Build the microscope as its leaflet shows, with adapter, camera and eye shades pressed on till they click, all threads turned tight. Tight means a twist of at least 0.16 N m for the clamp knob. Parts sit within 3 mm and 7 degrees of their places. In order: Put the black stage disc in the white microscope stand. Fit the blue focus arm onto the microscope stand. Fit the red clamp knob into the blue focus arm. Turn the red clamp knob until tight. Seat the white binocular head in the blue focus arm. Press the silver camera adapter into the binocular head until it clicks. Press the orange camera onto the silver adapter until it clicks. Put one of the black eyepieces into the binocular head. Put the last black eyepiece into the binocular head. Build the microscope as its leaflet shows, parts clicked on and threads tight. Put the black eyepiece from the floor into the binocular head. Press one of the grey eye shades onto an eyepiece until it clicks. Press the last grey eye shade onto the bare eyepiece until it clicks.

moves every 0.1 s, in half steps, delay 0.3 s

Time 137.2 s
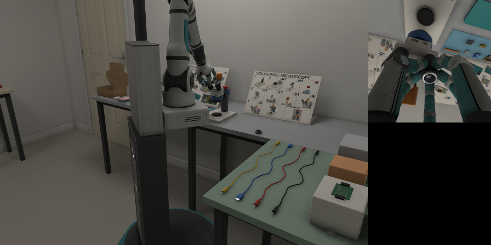C520 R536585664532585543472465590024t500481646i518495646m511517646r488517646l481494646e496469559

R500500498
Rr516477482
Rt500513493i480508488m487483488r513482487l520507489
Rt500504498i493503497m495494497r505494497l507503497
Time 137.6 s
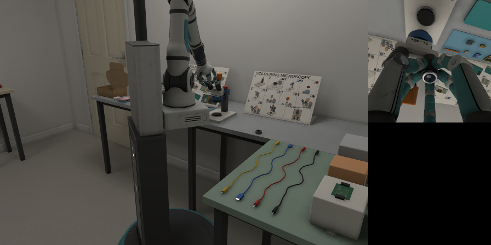C520 R536584664532585542473466590024t500481646i519494646m512516646r488517646l481494646e496469559

Rt500499500i501500500m501500500r500501500l499500500
hold
Rm500500499r500500499
Rt500500499i500500499m500500499r500500499l500500499
Rt500497499i502499499m501502499r498502499l498499499
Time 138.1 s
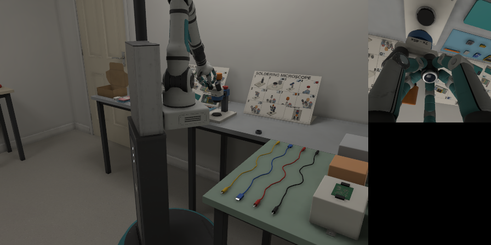C520 R536584664532585542472466590028t500479646i520494647m513518647r487518647l479493647e496469559

Rt500492500i508497500m504506500r496505500l493498500
Rt500490501i510496500m506508500r494507500l490497500
Rt500494501i507497500m504506500r496505500l493498500
Ri503499500m502502500l497499500
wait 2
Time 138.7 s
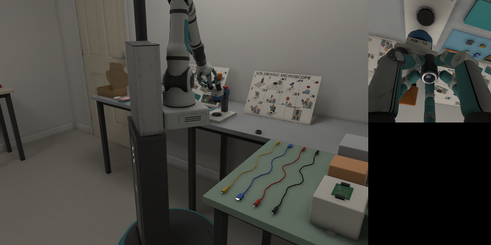C520 R536585664532585542472466590040t500472646i527492646m516523646r484523646l474492646e496469559

hold
R500496496
R494482488
R489466478
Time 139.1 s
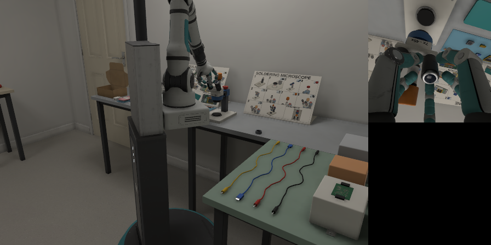C520 R536585664532585542472466590046t500469647i530490646m518525646r482525646l471491646e496469559

R495458464498500502500
R508460452496500504500
R536476435492500508500
R560496424486500510500
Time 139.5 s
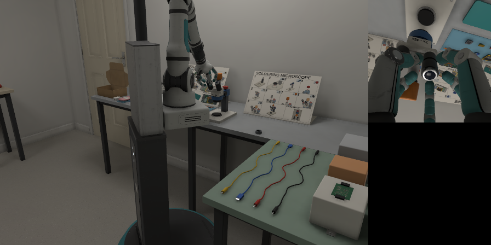C520 R535581662532585542472466590046t500469647i530490646m518525646r482525646l471491646e495469554

R572512424484500510500
R576526426484500510500
R576536430486500508500
R576540434486500508500
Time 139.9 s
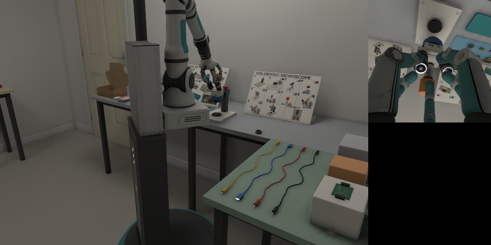C520 R542576648527589537474469592046t500469647i530490646m518525646r482525646l471491646e492469544

R576546438484500510500
R578550440484500510500
R576554442484500509500
R576554444484500509500
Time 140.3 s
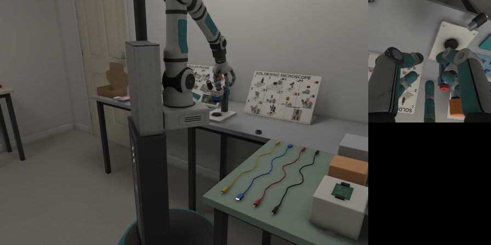C520 R556582635521593529476476594046t500469647i530490646m518525646r482525646l471491646e494469548

R574554446484500509500
R574556446486500508500
R572558444486502508500
R570558446486502508500
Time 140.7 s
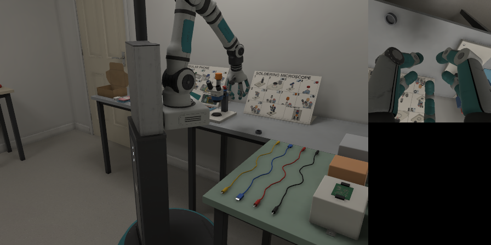C520 R575595620512598517478486596046t500469647i530490646m518525646r482525646l471491646e507470558

R566560450486500506500
R559562456488500506500
R539554469492500504500
R519540483496500502500
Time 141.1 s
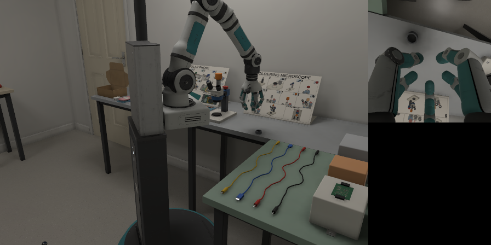C520 R591608609504600507479494598046t500469647i530490646m518525646r482525646l471491646e524476566

R506520492
hold
hold
hold
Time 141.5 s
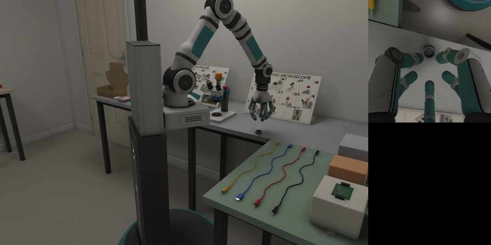C520 R600620602500600500479499598046t500469647i530490646m518525646r482525646l471491646e538484570

hold
hold
hold
R498512498
